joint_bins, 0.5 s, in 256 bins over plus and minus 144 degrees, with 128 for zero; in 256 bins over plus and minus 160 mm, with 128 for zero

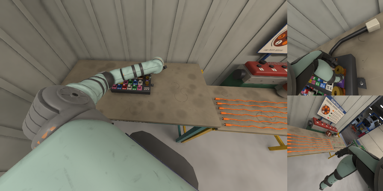R joints 37 137 -33 118 -90 60 -152, 357 -473 398, 0 0 -100, 91 -42 0, 81, tips 13 -10 103, 18 89 104, 3 90 105. L joints 40 42 -39 90 69 -134 152, 510 328 72, 0 0 -100, -34 -94 0, 30, tips 13 -18 105, 17 -61 105, 3 -61 105. Torso joints 359. Base. Camera 67 40 599, 45 33 -83, 57 -82 -2

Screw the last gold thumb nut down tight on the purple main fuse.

128 128 128 128 128 128 128 255 128 128 128 128 128 128 128 128 128 128 128 128 127 128 128 128 60 128 124 128 129 135 128 128 131 128 128 128 128 128
